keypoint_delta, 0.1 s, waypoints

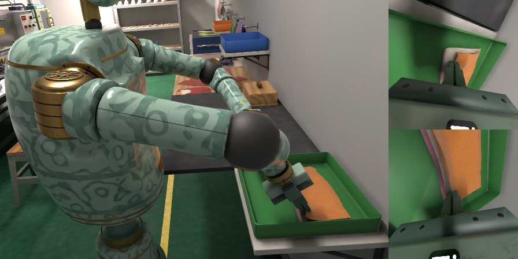R 254 549 650, 52 85 1, 85 -52 1, 2. L 251 548 836, 53 85 0, 85 -53 1, 2. Base. Camera 583, -3 42 91, 100 7 0

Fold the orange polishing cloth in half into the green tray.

R496500500504498500496502500 L494500500496502500504498500 B500499500
